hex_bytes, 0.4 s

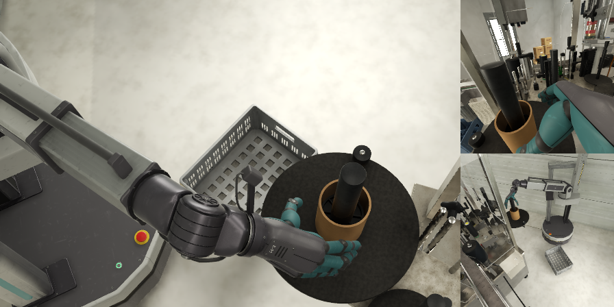R 85 921 301, 48 70 52, 74 0 -67, 93, tips 15 -10 122, 21 103 119, 4 105 123, -13 105 119, -28 102 98. Camera 2080, -6 90 42, 100 7 0

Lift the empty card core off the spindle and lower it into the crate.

8C77EEA557F0803813000800800800800800800800800800800800800800800800
